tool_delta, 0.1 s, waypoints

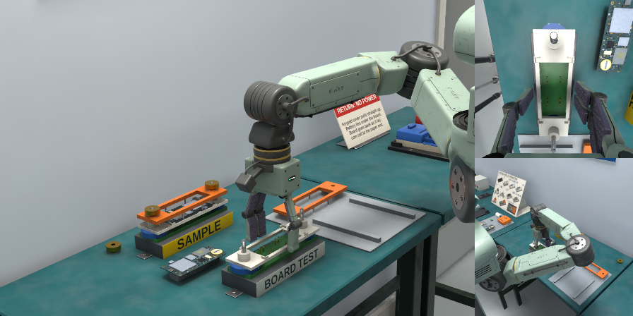R 43 550 1143, 0 100 0, -75 0 66, 71. Base. Camera 616, -1 33 94, 100 4 0

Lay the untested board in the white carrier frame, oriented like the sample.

R504505472498501522503 B500500500
